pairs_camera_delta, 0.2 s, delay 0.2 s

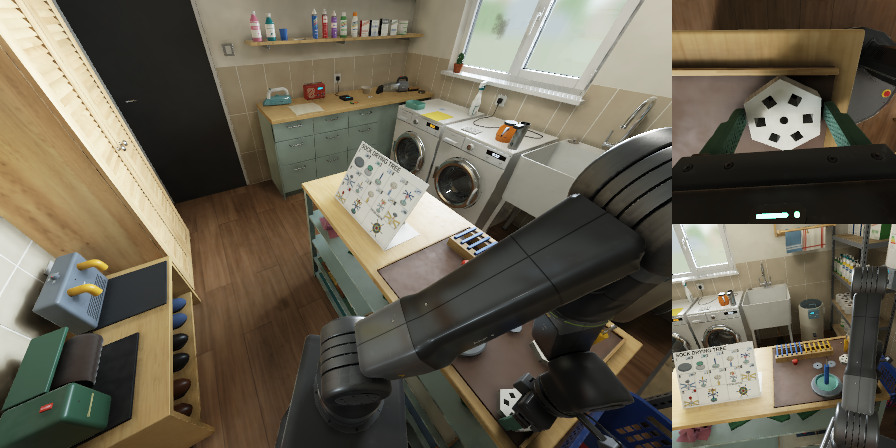R 426 433 545, 0 73 68, -84 36 -40, 88. Base. Camera 712, 0 -74 -68

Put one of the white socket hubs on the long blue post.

position x=-1 y=-6 z=-4 grip=-22 | base forward=+0 left=+0 turn_left=+0.0
